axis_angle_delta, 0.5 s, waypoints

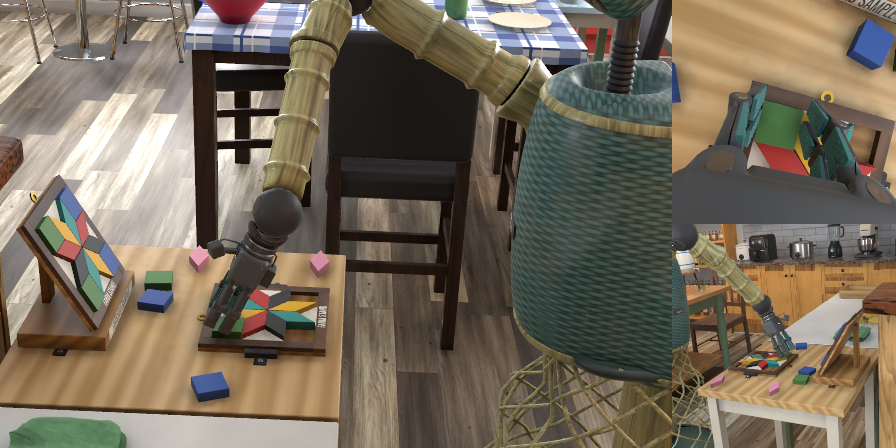R 720 75 53, 43 1 -90, 3 -100 0, 53. Camera 441 1729 1021, 4 -90 -42, -100 -6 3

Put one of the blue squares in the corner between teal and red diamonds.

position: 0.0 0.0 0.2; gripper: 6.6
